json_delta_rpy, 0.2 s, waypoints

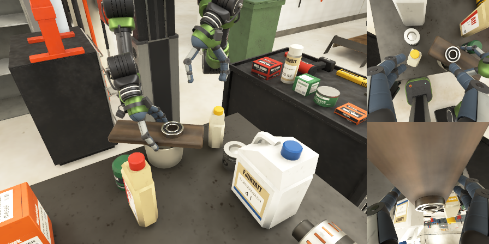R 588 -293 1091, 24 42 -88, -82 57 5, 109, tips 0 -63 145, 12 66 146, -12 61 147. L 599 -122 1253, 39 -17 -90, -23 -97 9, 87, tips 0 53 145, 12 -52 147, -12 -52 146. Camera 1165 -509 1601, -70 37 -61, 48 88 -1

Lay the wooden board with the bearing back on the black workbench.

{"right": {"position": {"x": 2.7, "y": 1.8, "z": -1.8}, "rotation": {"roll": 0.2, "pitch": -0.2, "yaw": -0.2}, "grip": 0.69, "thumb": {"thumb_x": 0.0, "thumb_y": 9.3, "thumb_z": -0.1}, "index": {"index_x": 0.0, "index_y": -2.4, "index_z": 0.8}, "middle": {"middle_x": 0.0, "middle_y": -8.2, "middle_z": -0.5}}, "left": {"position": {"x": -1.2, "y": 55.7, "z": -49.3}, "rotation": {"roll": -0.4, "pitch": -6.2, "yaw": -13.5}, "thumb": {"thumb_x": 0.0, "thumb_y": 0.3, "thumb_z": 0.0}, "index": {"index_x": 0.0, "index_y": 0.6, "index_z": -0.1}, "middle": {"middle_x": 0.0, "middle_y": -0.4, "middle_z": 0.0}}}
